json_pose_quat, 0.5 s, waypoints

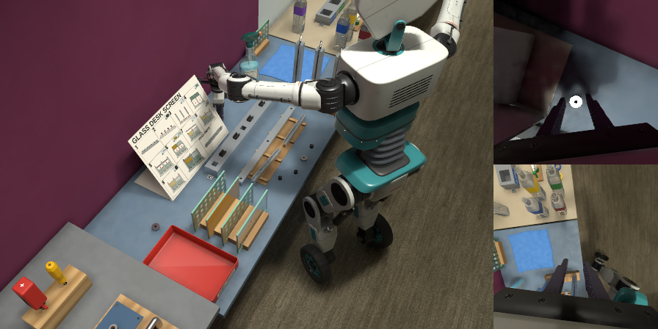R 440 -290 1118, 0 0 -100, -97 -25 0, 39. L 554 390 736, 0 0 -100, 87 -49 0, 50. Base. Camera -737 989 2108, 56 -31 -77, -50 -87 -1
{"right": {"position": [0.440, -0.290, 1.118], "rotation": [0.000, -0.791, 0.611, 0.002], "gripper": 0.039}, "left": {"position": [0.554, 0.390, 0.736], "rotation": [0.001, -0.863, -0.505, 0.001], "gripper": 0.050}, "base": [0.000, 0.000, 0.000]}

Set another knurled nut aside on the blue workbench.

{"left": {"rotation": [0.000, -0.863, -0.505, 0.000], "gripper": 0.010}}
